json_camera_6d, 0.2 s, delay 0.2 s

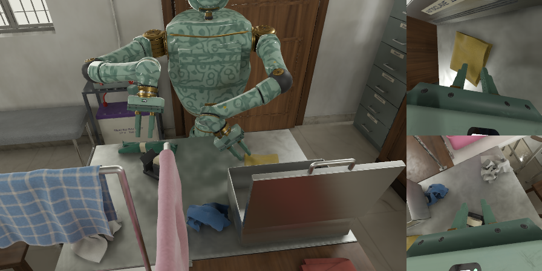R -194 -5 916, -7 100 2, -99 -7 9, 30. L 159 75 1093, 64 69 32, -76 50 42, 31. Base. Camera 769, -3 -81 -59
{"right": {"position": [-0.194, -0.005, 0.916], "rotation": [-0.092, 0.009, -0.996, -0.993, -0.074, 0.091], "gripper": 0.030}, "left": {"position": [0.159, 0.075, 1.093], "rotation": [-0.130, 0.516, -0.846, -0.755, 0.501, 0.422], "gripper": 0.031}, "base": [0.000, 0.000, 0.000]}

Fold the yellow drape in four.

{"right": {"position": [-0.195, -0.005, 0.916], "rotation": [-0.092, 0.009, -0.996, -0.993, -0.074, 0.091], "gripper": 0.030}, "left": {"position": [0.173, 0.046, 1.070], "rotation": [-0.095, 0.510, -0.855, -0.885, 0.350, 0.307], "gripper": 0.047}, "base": [0.000, 0.000, 0.000]}
